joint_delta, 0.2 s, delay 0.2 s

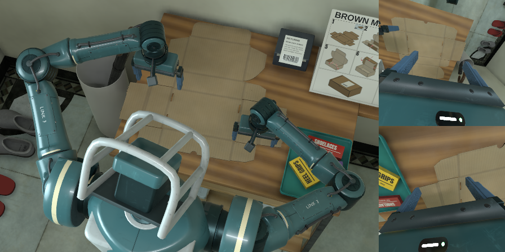R joints 67 46 -75 109 75 -88 54, 435 -175 84, 3 7 -100, -10 99 7, 110. L joints 115 32 -93 98 113 -97 66, 433 114 319, 0 0 -100, 0 100 0, 110. Torso joints 332. Base. Camera -292 -230 1613, 42 15 -89, 28 -96 -3

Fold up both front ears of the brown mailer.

R499503504498521486511500 B500500500
